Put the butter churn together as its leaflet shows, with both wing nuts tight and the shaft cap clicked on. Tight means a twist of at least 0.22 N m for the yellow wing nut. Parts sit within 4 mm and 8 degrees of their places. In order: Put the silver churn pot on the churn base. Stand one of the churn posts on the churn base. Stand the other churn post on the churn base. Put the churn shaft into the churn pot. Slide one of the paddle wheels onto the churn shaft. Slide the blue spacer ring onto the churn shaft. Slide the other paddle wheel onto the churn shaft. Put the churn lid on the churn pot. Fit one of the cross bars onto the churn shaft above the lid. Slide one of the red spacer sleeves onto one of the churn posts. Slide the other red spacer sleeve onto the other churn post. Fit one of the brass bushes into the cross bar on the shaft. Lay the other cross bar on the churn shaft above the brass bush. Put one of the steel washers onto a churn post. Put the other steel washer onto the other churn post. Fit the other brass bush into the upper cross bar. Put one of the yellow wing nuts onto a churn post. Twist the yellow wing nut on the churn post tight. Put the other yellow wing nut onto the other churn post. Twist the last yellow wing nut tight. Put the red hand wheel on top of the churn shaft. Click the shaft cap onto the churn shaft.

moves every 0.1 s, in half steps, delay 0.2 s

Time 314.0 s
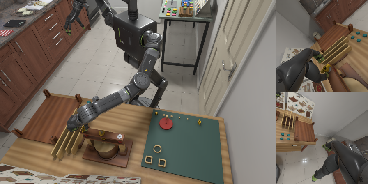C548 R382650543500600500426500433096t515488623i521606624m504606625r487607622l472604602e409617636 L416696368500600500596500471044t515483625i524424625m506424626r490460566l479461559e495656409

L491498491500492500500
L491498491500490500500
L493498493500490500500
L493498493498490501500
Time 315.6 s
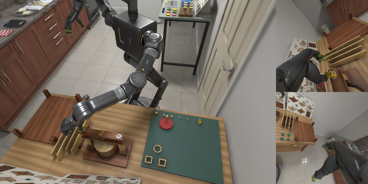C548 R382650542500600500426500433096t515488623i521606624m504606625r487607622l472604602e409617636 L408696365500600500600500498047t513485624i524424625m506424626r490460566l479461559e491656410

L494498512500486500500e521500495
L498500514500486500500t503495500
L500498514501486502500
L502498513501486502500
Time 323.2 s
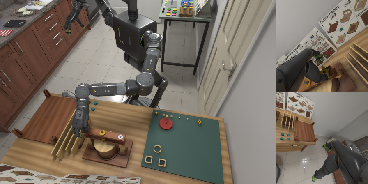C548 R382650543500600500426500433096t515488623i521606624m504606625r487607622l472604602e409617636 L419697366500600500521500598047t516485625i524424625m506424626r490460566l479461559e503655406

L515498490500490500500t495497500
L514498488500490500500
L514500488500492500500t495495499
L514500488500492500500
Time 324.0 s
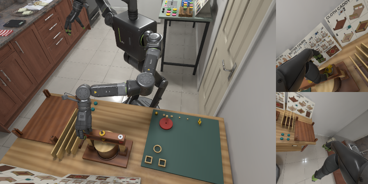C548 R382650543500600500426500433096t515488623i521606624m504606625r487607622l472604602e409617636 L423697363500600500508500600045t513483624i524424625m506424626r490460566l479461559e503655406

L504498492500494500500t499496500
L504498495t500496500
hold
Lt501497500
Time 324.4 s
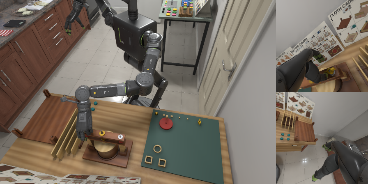C548 R382650543500600500426500433096t515488623i521606624m504606625r487607622l472604602e409617636 L424697361500600500503500600044t513483624i524424625m506424626r490460566l479461559e502655407

hold
L502500496500498500500t501497500
L501500492500496500500t501497500
L501500487500494500500t502497499
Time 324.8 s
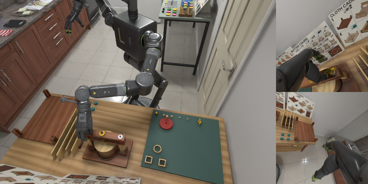C548 R382650543500600500426500433096t515488623i521606624m504606625r487607622l472604602e409617636 L424697361500600500503500600044t513483625i524424625m506424626r490460566l479461559e502655407

L501500484500492500500
L500500486498490501500
L495500486498488501500
L495498486500488500500t502495500
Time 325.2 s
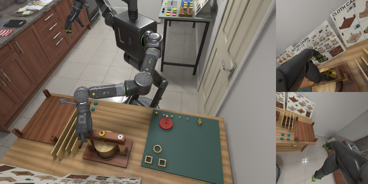C548 R382650543500600500426500433096t515488623i521606624m504606625r487607622l472604602e409617636 L424697359500600500497500600045t514484624i524424625m506424626r490460566l479461559e500655407

L494498487500488500500
L490498490500488500500
L489500491500486500500t503495500
L487500492500486500500t504495500
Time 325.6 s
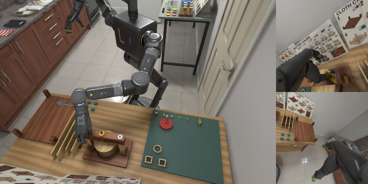C548 R382650543500600500426500433096t515488623i521606624m504606625r487607622l472604602e409617636 L423697357500600500489500599044t514483624i524424625m506424626r490460566l479461559e495655408

L488500496498486501500
L487498499498486501500t504497500
L487498502500486500500
L486498505500486500500t504500500
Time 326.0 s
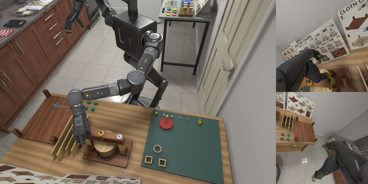C548 R382650543500600500426500433096t515488623i521606624m504606625r487607622l472604602e409617636 L421697356500600500479500598041t515479624i524424625m506424626r490460566l479461559e490654410

L489500508500486500500t503501500
L490500510500488500500t503503500
L491500511500488500500
L492500513500488500500t502504500
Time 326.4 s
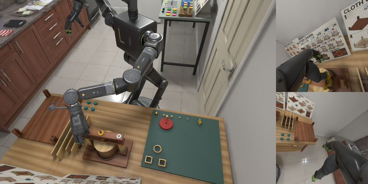C548 R382650543500600500426500433096t515488623i521606624m504606625r487607622l472604602e409617636 L419697357500600500471500596040t516478624i524424625m506424626r490460566l479461559e485654413

L495500513500488500500t502504500
L496500515500490500500t501505501
L498500514500490500500t501505501
L500500514500490500500t501506501
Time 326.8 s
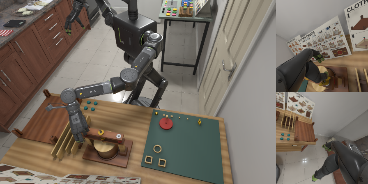C548 R382650542500600500426500433096t515488623i521606624m504606625r487607622l472604602e409617636 L418697359500600500463500593042t516480624i524424625m506424626r490460566l479461559e482654414

L502500513500490500500
L502500513500490500500t500505500
L502500513500490500500e497492502
L505498514500492500500e499494498
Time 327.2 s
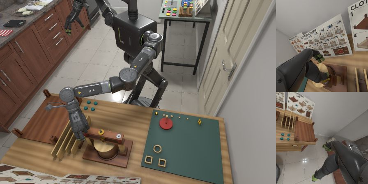C548 R382650542500600500426500433096t515488623i521606624m504606625r487607622l472604602e409617636 L418697361500600500458500591043t517482625i524424625m506424626r490460566l479461559e480654415

L506498513500494500500t499504500
L508498511t498504500
L509498513500498500500
L511498512t497504500
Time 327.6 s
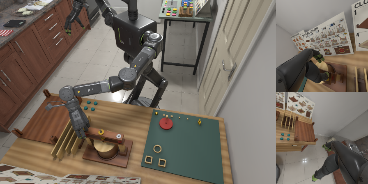C548 R382650542500600500426500433096t515488623i521606624m504606625r487607622l472604602e409617636 L418697364500600499454500589044t518483624i524424625m506424626r490460566l479461559e481653415

L513498511t496504500
L514498510t495504500
L516500508t494504500
L516500508t494503500
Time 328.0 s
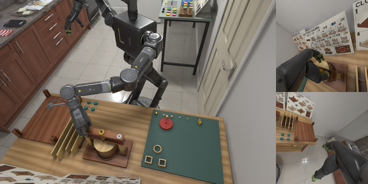C548 R382650542500600500426500433096t515488623i521606624m504606625r487607622l472604602e409617636 L420697366500600499453501588045t518484624i524424625m506424626r490460566l479461559e483654413

L516500506t494502500
L518498504t494501500
L518498502
L519498499t495499500
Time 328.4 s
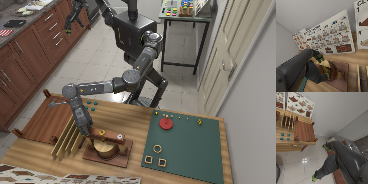C548 R382650542500600500426500433096t515488623i521606624m504606625r487607622l472604602e409617636 L421697367500600499453500588047t516486625i524424625m506424626r490460566l479461559e486655412

L518500497
L519500496t496498499
L518500494t496497499
L517498490t496496499
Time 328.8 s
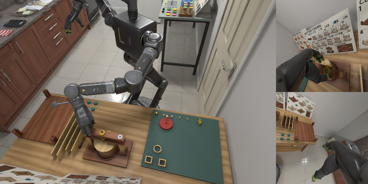C548 R382650543500600500426500433096t515488623i521606624m504606625r487607622l472604602e409617636 L424697367500600499453500588047t514486625i524424625m506424626r490460566l479461559e489655411

L516498488t497495499
L516498488
L515498487t499493500
L514498485t499493500
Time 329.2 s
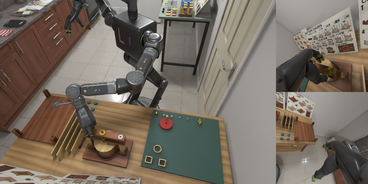C548 R382650543500600500426500433096t515488623i521606624m504606625r487607622l472604602e410617636 L426697366500600500453500588048t513486624i524424625m506424626r490460566l479461559e491655410

L513500484t500492500
L510500483
L508500484t500494499
L507498483
